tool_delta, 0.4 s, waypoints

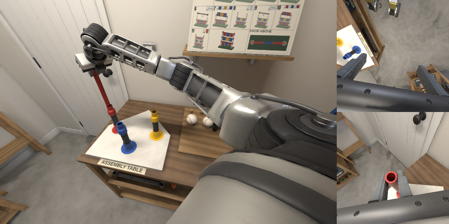R -331 189 499, -56 67 49, 66 0 75, 20. L -302 14 -22, 0 100 0, -73 0 -68, 110. Base. Head -43 40. Camera 585, 0 64 77, 100 0 0

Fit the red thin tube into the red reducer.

R495502506500500500481 B500500500 E500500
